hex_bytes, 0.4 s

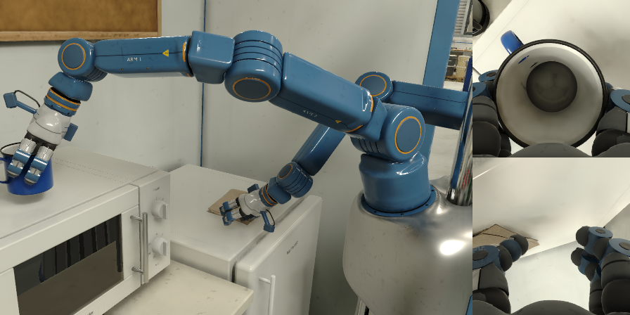R 27 528 1097, -65 67 37, -69 -31 -65, 50, tips 0 -37 116, 15 35 117, -15 35 118. L -377 274 764, -48 87 -14, -27 0 96, 72, tips 0 48 116, 15 -46 118, -15 -48 118. Camera 1426, 1 31 95, 100 -5 0

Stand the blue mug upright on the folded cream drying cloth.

8008008008008008009098008008008008008008008008006F68B974D7517FD9307F8800800800800800800800800800
